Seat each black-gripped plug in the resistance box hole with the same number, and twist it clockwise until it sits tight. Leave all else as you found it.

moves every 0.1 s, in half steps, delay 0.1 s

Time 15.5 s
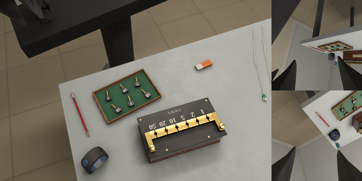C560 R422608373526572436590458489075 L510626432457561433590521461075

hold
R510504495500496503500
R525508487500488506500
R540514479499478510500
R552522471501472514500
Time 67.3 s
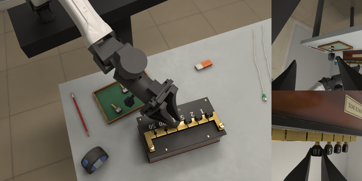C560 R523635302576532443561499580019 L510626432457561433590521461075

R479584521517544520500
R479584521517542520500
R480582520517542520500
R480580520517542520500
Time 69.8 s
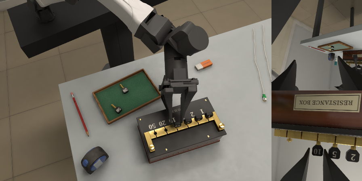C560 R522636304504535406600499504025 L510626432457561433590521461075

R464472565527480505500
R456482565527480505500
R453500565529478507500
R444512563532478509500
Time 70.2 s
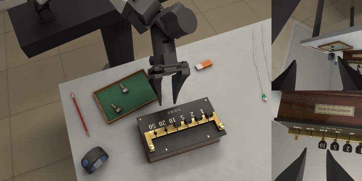C560 R516632316514550415598502518036 L510626432457561433590521461075

R440518556530480511500
R437520553530480511500
R437522553530480511500
R439524550532478509500
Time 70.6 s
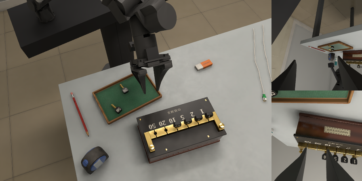C560 R505636327522567429595504532036 L510626432457561433590521461075

R441530549530478508500
R442538547530478508500
R447546541529480510500
R454552534529480510500
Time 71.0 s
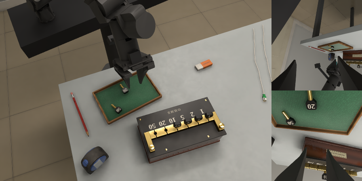C560 R493642336526582449589501546036 L510626432457561433590521461075

R467550522526482507500
R480548514522486506500
R489536509514490505500
R493522505509494505500
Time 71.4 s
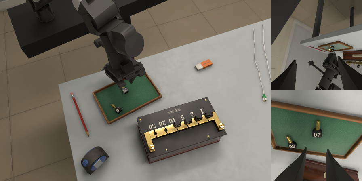C560 R487651341526590466582497557036 L510626432457561433590521461075

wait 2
R500502500
hold
R497506497
R497522500503500500500
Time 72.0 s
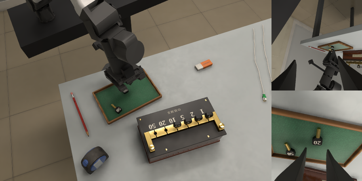C560 R486654342525592470581497559036 L510626432457561433590521461075

R497538503503500500495
R497540503
R497530503
hold
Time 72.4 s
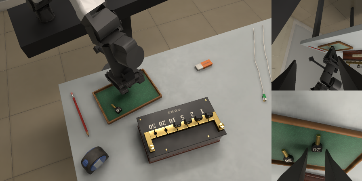C560 R486659342525592471581496559031 L510626432457561433590521461075

hold
R497506500501500501469
hold
hold
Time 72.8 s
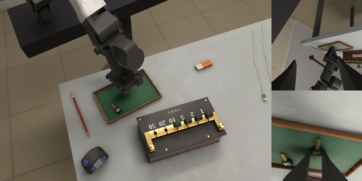C560 R486660342525592471581496559019 L510626432457561433590521461075

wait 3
R500484497497500497500
R502458494491498492500
R510428482482496484500
R521410470473494479500
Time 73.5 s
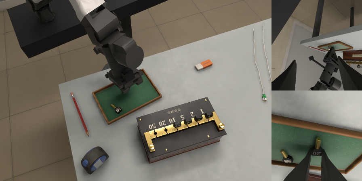C560 R486657342527591469581496559019 L510626432457561433590521461075

R533408457470494476500
R538416448470494476500
R543428442470494476500
R548434433470494476500
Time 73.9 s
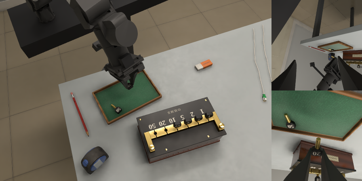C560 R492641334541579455577495563019 L510626432457561433590521461075

R554440425469494475500
R559446419467494474500
R560462417469494475500
R560474414470494476500
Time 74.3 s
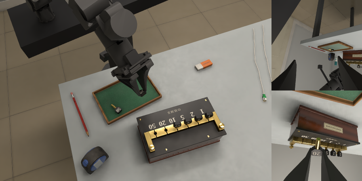C560 R502630321555561443574496567019 L510626432457561433590521461075

R557488414472494478500
R554496417472494478500
R544508427475496480500
R532514440479496484500
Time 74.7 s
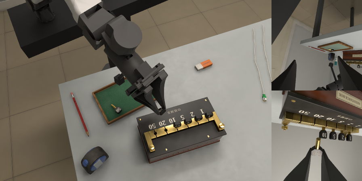C560 R513627305565539435571498570019 L510626432457561433590521461075

R519514461487496491500
R511506478
R506500490497500497500
R502500494
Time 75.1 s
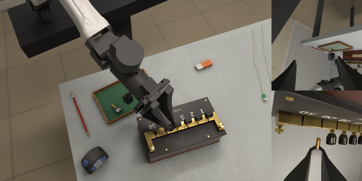C560 R518629297569528434569499572019 L510626432457561433590521461075

hold
hold
R497514500494500495509
R494526500488500489500
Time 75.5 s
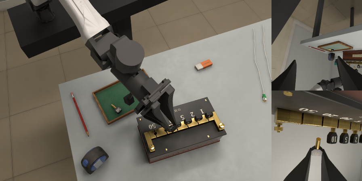C560 R518629297569527433569499572019 L510626432457561433590521461075

R492530503485500487500
R493524505486500485500
R495518503489500488500
R497522503493500493500
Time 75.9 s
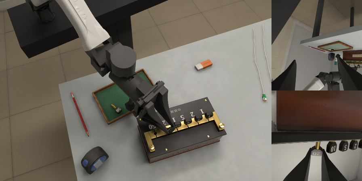C560 R517633297571513431569500572020 L510626432457561433590521461075

R497532503499500499500
R496542502506500502500
R498556506510500506500
R493568507513500512500
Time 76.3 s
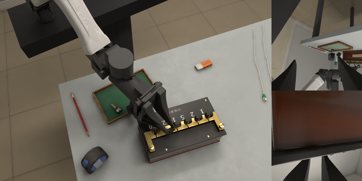C560 R518634297572509431569500572020 L510626432457561433590521461075

R486572509515500513500
R484574512519500514500
R480576525525492520500
R474574533531482525500
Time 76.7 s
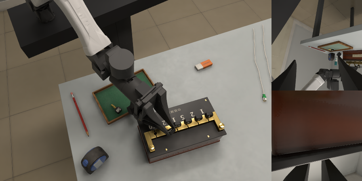C560 R518634297572509431569500572020 L510626432457561433590521461075

R471568536533474529500
R472564534534470531509
R473558530532470531509
R476554527529472528500
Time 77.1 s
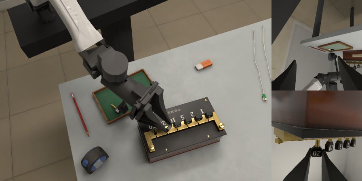C560 R515633299581522445556501583020 L510626432457561433590521461075

R483548522524480521500
R487540518519490514500
R488548516
R490554515
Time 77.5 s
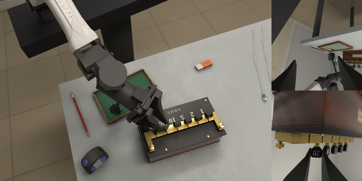C560 R514636300584533456547500588020 L510626432457561433590521461075

R490554515
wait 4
R486564519518500510490
R484572524519502512500
R481574521519514512500
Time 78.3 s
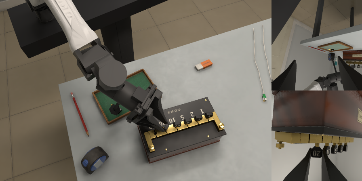C560 R514636300584533456547500589019 L510626432457561433590521461075

R480578520519528514500
R480580520519540517500
R478580518519544517500
R478580518518546519500
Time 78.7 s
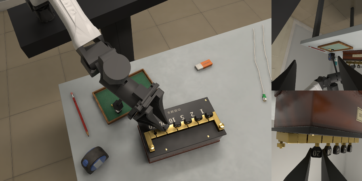C560 R515636301577532445558500581019 L510626432457561433590521461075

R477580520518546519500
R478580518518546519500
R478580518515544519500
R478576518515544519500
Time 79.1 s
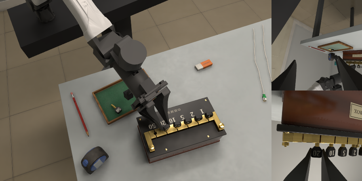C560 R515636301557533425580499560019 L510626432457561433590521461075

R478574515515542519500
R480572514515542519500
R480570514515542519500
R481568512514542518500
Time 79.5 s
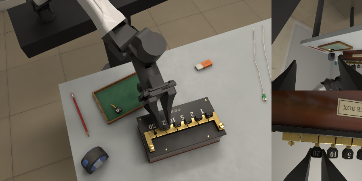C560 R515637300534533412594498535019 L510626432457561433590521461075

R482566514512540519500
R482564514514534518500
R482562511514528518500
R485562514512518516500
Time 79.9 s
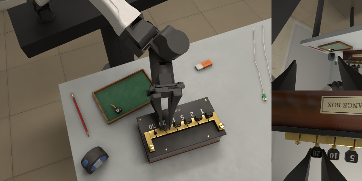C560 R515637300508534406600498507019 L510626432457561433590521461075

R484560512512512516500
hold
R484560512514502515500
hold
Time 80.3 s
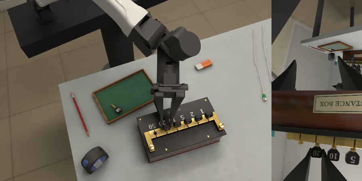C560 R515637300498535406600499497019 L510626432457561433590521461075

hold
R489530506505502507500
R494506500499502501510
R494504498499504501506
hold
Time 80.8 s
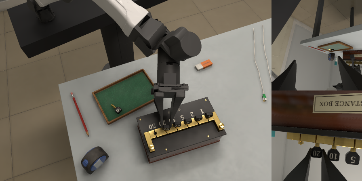C560 R515637300496534406600498496027 L510626432457561433590521461075

hold
R500494500499500499500
R501488511499494499500
R497480524501488501500
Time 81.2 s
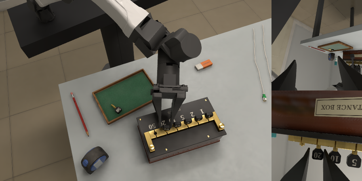C560 R515637300496534406600499495025 L510626432457561433590521461075

R491474540510480504500
R482474548517476507511
R473480551523474510500
R466490547525472511500
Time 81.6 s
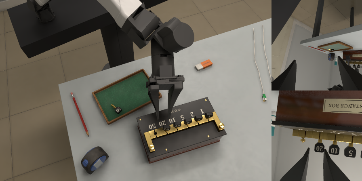C560 R513634306506540408600501507035 L510626432457561433590521461075

R454500540526472510500
R445508534526474510500
R444510530526474513500
R447512530525472511500
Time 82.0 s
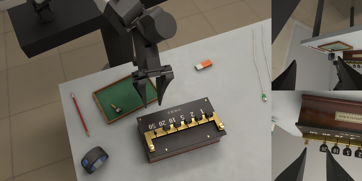C560 R505634314519556419596505526036 L510626432457561433590521461075

R449514527526472510500
R449518527526472510500
R450520523526472510500
R450524520526472510500
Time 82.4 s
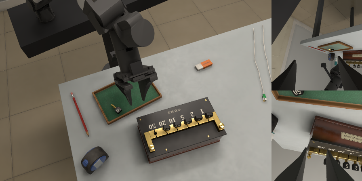C560 R495637319528570435589506545036 L510626432457561433590521461075

R452530519526472510500
R453534517523474510500
R461542514523474510500
R469550510525474511500
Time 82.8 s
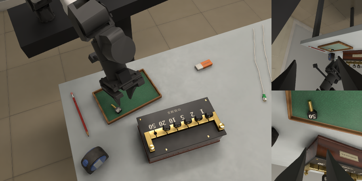C560 R486643323533582453579503561036 L510626432457561433590521461075

R481552507523476510500
R487544502519482509500
R494528500513488506500
R499516499
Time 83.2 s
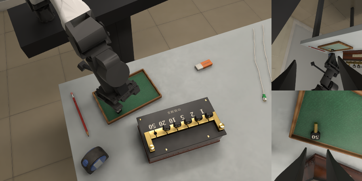C560 R482652324533590471568498573036 L510626432457561433590521461075

R501508499503496500500
hold
hold
hold
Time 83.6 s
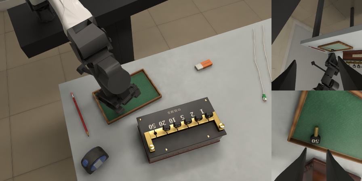C560 R482653324533591475566497575036 L510626432457561433590521461075

R493520499501500501500
R489536498503500503500
R490540499
R494530500503500500495
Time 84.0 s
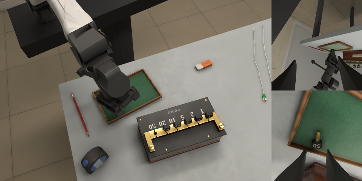C560 R480657323532591475566497575036 L510626432457561433590521461075

R499522501
R500516500500500500500
R497512500
hold
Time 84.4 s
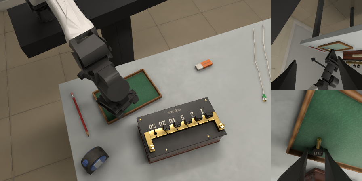C560 R481660323533591475566497575031 L510626432457561433590521461075

R497510503501500501469
hold
hold
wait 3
R500486503497500495500
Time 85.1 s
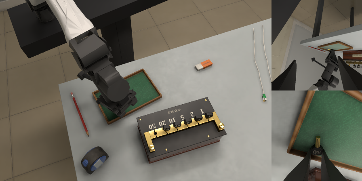C560 R480660323533591475566497575019 L510626432457561433590521461075

R503460500489500488500
R511430494482502481500
R523410480474504475500
R535402470468504469500
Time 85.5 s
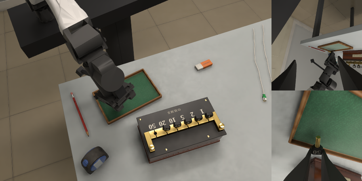C560 R482652323540586468566497575019 L510626432457561433590521461075

R540406464467504468500
R549418460468504469500
R558430458471502469500
R565440454471502469500
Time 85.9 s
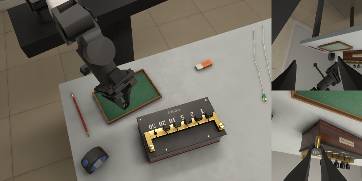C560 R490635315555567450568499573019 L510626432457561433590521461075

R568448445470502471500
R571464435470502471500
R568480429470502471500
R554500436474502475500
